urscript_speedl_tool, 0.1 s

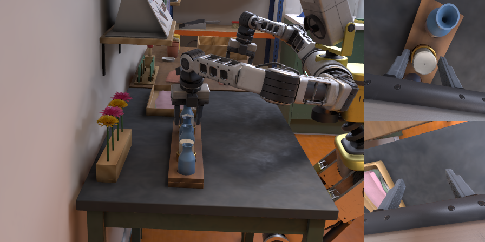R 239 440 1895, -17 99 1, 98 17 -2, 80. L 33 484 1374, -5 96 26, 99 0 16, 56. Base. Camera 1352, 1 33 94, 100 -3 0

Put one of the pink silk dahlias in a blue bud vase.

speedl(in_tool([0.000, 0.000, 0.000, 0.00, 0.00, 0.00]), a=5) # right
rq_move(69) # right
speedl(in_tool([0.001, -0.002, -0.026, 0.00, 0.00, 0.00]), a=5) # left
rq_move(125) # left
set_base([0.000, 0.000, 0.00])
